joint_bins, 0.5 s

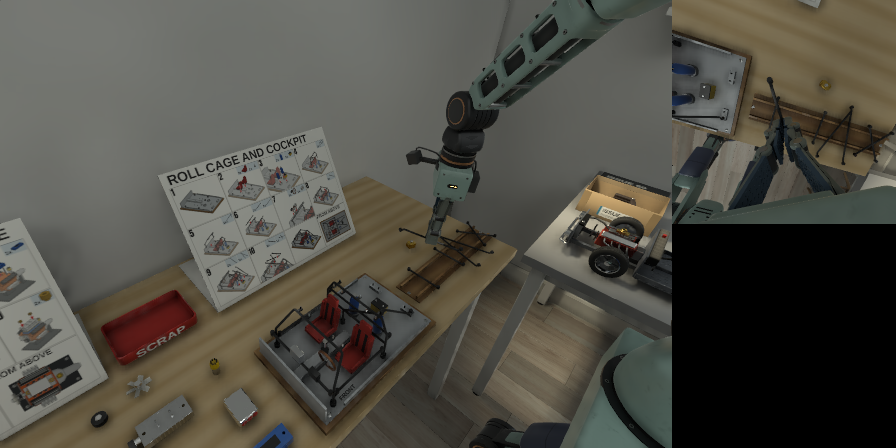R joints 19 26 -3 113 5 39 -58, 454 -158 126, 4 2 -100, 55 -84 1, 3. Torso joints 344. Base. Camera 170 442 596, 57 -58 -59, -69 -72 4

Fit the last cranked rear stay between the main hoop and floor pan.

153 124 168 139 153 117 54 0 128 128 128 128
